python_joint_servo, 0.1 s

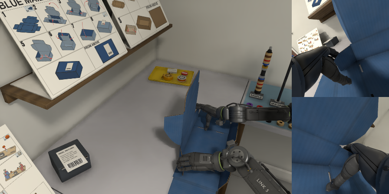R joints 3 20 -32 93 -38 -44 80, 532 -170 795, 48 5 -88, 84 -32 44, 81, tips 13 -19 99, 18 97 100, 3 98 101, -11 99 97, -24 95 81. L joints -12 15 -32 111 -41 -56 79, 432 121 809, 41 -13 -90, -84 -44 -32, 71, tips 13 2 104, 18 -82 105, 3 -81 105, -11 -81 102, -23 -80 90. Torso joints 785. Base. Camera 214 721 1507, 48 -69 -54, -82 -57 0
right.servo_j([0.059, 0.347, -0.551, 1.628, -0.662, -0.773, 1.404])
right.gripper.move(0.081)
right.move_thumb(0.013, -0.019, 0.099)
right.move_index(0.018, 0.097, 0.100)
right.move_middle(0.003, 0.098, 0.101)
right.move_ring(-0.011, 0.099, 0.097)
right.move_little(-0.024, 0.095, 0.081)
left.servo_j([-0.210, 0.263, -0.551, 1.944, -0.716, -0.969, 1.387])
left.gripper.move(0.071)
left.move_thumb(0.013, 0.002, 0.104)
left.move_index(0.018, -0.082, 0.105)
left.move_middle(0.003, -0.081, 0.105)
left.move_ring(-0.011, -0.081, 0.102)
left.move_little(-0.023, -0.080, 0.090)
torso.move(0.785)
base.move(0.000, 0.000, 0.000)

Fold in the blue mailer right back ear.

right.servo_j([0.054, 0.330, -0.545, 1.592, -0.715, -0.743, 1.445])
right.move_thumb(0.013, -0.021, 0.097)
right.move_index(0.018, 0.099, 0.098)
right.move_middle(0.003, 0.100, 0.099)
right.move_ring(-0.011, 0.101, 0.096)
right.move_little(-0.024, 0.098, 0.078)
left.servo_j([-0.217, 0.249, -0.614, 2.016, -0.621, -1.048, 1.291])
left.gripper.move(0.070)
left.move_thumb(0.013, 0.001, 0.104)
left.move_index(0.018, -0.081, 0.105)
left.move_middle(0.003, -0.082, 0.105)
left.move_little(-0.024, -0.082, 0.089)
